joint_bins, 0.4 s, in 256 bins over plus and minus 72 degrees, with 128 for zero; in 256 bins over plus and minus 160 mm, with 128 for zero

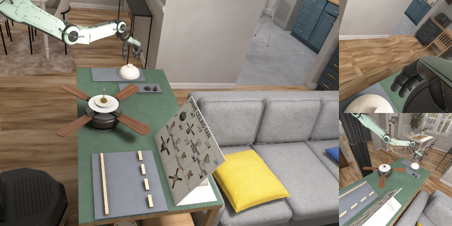R joints -26 47 44 -7 -55 12, 789 348 139, 0 0 -100, 96 28 0, 63, tips 19 15 148, 31 97 149, 8 97 150, -13 49 79. Torso joints 783. Base. Camera 172 -1248 1014, 43 68 -60, 89 -42 16

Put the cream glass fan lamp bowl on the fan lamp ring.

128 128 129 128 127 128 141 128 128 128 128 128 128 128 128 128 128 128 128 106 128 128 128
